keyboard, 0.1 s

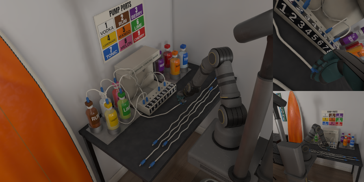R 182 1033 1155, 8 100 5, -52 0 85, 8, tips 13 28 105, 21 47 106, 6 50 106. Base. Camera 1072, -7 62 78, 99 11 0

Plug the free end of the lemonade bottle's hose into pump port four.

> d1 r18 w6 i2 e1 j1 x8
